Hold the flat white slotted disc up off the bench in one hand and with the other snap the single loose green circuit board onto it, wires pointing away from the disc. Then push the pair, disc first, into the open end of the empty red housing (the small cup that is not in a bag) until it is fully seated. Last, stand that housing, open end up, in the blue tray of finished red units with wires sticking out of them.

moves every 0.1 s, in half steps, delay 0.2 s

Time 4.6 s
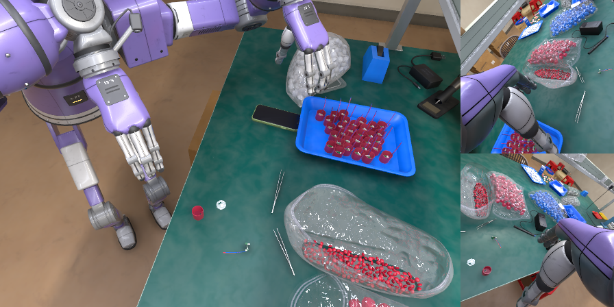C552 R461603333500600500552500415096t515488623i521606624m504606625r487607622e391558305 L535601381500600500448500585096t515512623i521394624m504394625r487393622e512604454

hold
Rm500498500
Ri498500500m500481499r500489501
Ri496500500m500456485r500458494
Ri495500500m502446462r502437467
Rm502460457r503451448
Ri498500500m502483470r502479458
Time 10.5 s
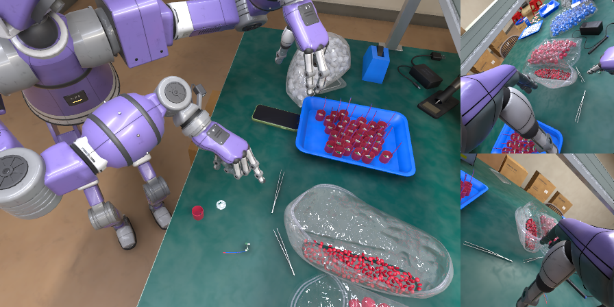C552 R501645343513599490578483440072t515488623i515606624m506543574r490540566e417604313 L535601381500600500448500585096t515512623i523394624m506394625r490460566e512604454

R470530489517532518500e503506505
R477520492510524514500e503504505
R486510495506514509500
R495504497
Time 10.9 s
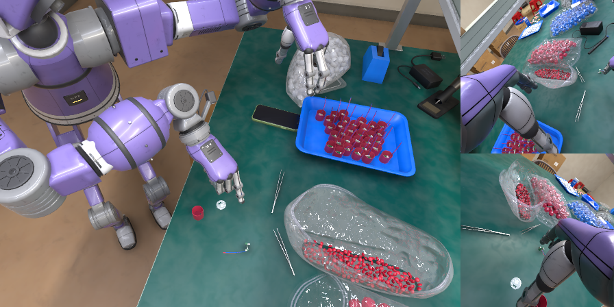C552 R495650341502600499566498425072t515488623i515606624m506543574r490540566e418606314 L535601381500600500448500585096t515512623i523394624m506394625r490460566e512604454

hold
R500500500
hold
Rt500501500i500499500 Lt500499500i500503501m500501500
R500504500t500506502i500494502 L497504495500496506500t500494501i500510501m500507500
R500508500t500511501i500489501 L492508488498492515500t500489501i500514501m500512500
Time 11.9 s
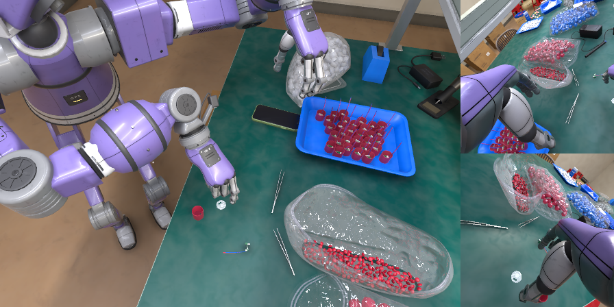C552 R494653341500600500564500423046t515504623i515587622m506543574r490540566e418607314 L531604376481598497441491580068t515495624i524414626m506410625r490460566e512602454

R500516500t501510485i501490488 L480520472495484536500t500487500i500511500m501512500
R500516500t501510489i501492494 L480520472495484536500t500490500i500505500m501510500
R500516500t500505495i500498498 L480520472495484535500t500498500i500504500m500505500
R500518500i501497499 L482520472495482535500t500498500m500503500
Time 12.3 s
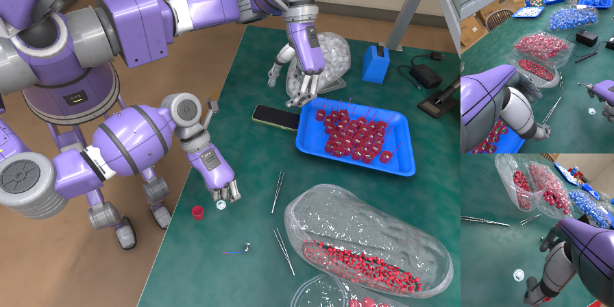C552 R494656341500600500564500423028t516516608i516575608m506543574r490540566e417609315 L526607371460591492437479574042t515482624i524425626m507424625r490460566e512599453

R500518500 L480522472495482535500t500495499i500505499m500503499r500500499
R500516500t500507498i501492497m500500499r500501498 L481522474495484535500t500501500i500501500m500501500r500499500
R500516500t501502500i500499500m500500501r500501500 L481522474495484536500t500499500
R500518500t501505499i501495499m500500499r500500499 L480522472495484536500t500501500
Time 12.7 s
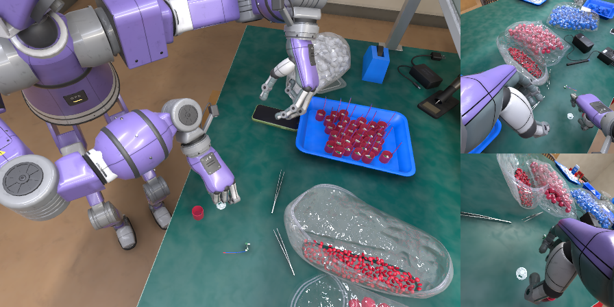C552 R494660341500600500564500423019t516522606i517569606m506543573r490541565e417611315 L521611364438576483436463567037t515480624i524428625m506427625r490460566e512599453

R500518500t500499501i499503502m500500501r500500501e500502500 L478522473495484536500
R500516500 L478524473495482536500
R500516500i499504501r500500501 L479524475495482536500r500501500
R500516500e497522505 L478522473495484535500
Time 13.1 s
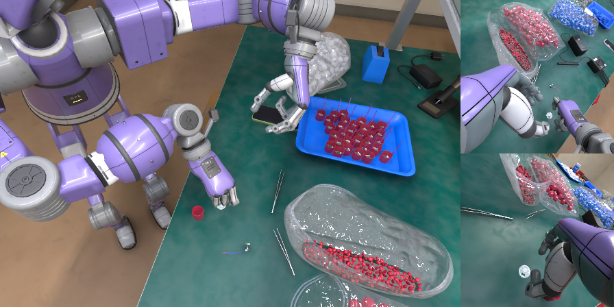C552 R494663341500600500564500423020t516522606i517571608m506543574r490541566e417612315 L517615359424560474439450561037t515480624i524427626m506427625r490459566e512601453

R500518500e498526507 L478524473495484535500
R500518500498502501500e498526509 L476524473497482536500
R500514500e497518505 L480520479498486530500
R500508500 L485514483497490521500
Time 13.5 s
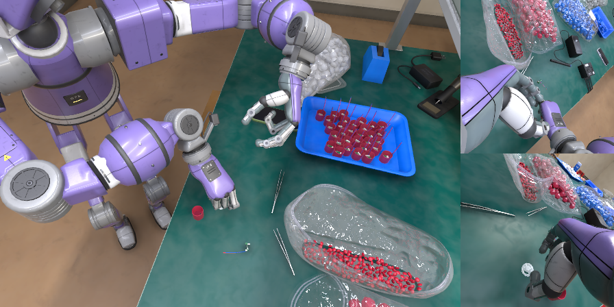C552 R494667341500600500564500423021t516522607i517572608m506543575r490540566e417617316 L511619353416539463446436556037t515480624i524427626m506427625r490460566e512604453

R500504500 L493508489497494513500
R500504500
hold
hold
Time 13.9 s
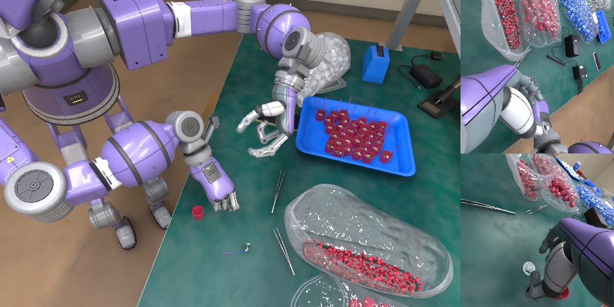C552 R494668341500600499563500423021t516522607i517572608m506543575r490540566e417618317 L509620351414529458451431554037t515480624i524427626m506427625r490460566e511606453

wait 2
R501504502
R501508504
R501512504
R501512504
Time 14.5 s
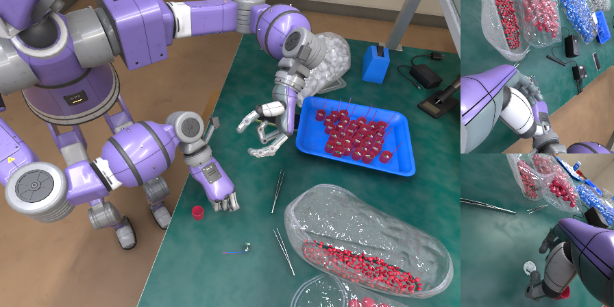C552 R494669341500600499563500423021t516522607i517572608m506543575r490540566e417619317 L509620351414529458451431554037t515480624i524427626m506427625r490460566e511606453

R499510504
R499510504502500499500
R501510504
R500510500e495518503
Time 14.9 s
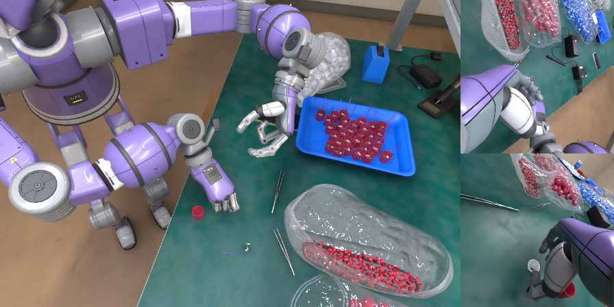C552 R494672342500600500563500422021t516522607i517572608m506543575r490540566e417620318 L509620351414529458451432554037t515480624i524427626m506427625r490460566e511606453

R499510498e493522504
R499510496e493520504
R501510496
R498510494
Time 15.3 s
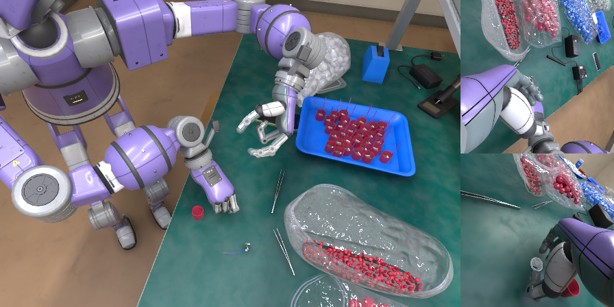C552 R494673342500600500563500423021t516522607i517572608m506543575r490540566e416623319 L509620351414529458451432554037t515480624i524427626m506427625r490460566e511606453

R498510494
R498510494
R500510494
R500510494
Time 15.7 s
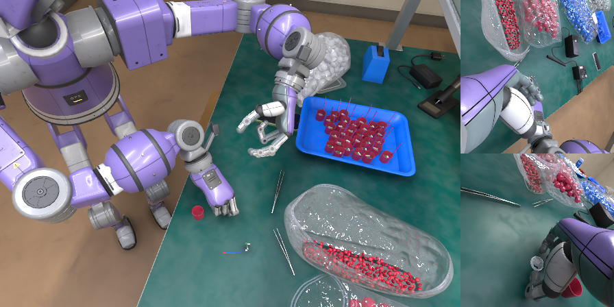C552 R494675341500600500563500423021t516522607i517572608m506543575r490540566e415625319 L509620351414529458451432554037t515480624i524427626m506427625r490460566e511606453

R498510494
R500500500
hold
hold
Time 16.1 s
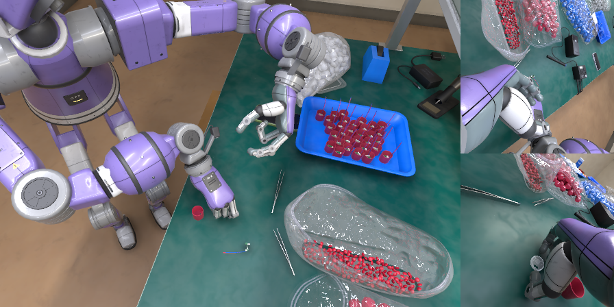C552 R494676340500600500563500423021t516522606i517572607m506543575r490540566e414625318 L509620351414529458451432554037t515480624i524427626m506427625r490460566e511606453

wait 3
Rt500501500
Rt501505500i501496501
hold
Ri501495500
Rt500502500i500495500
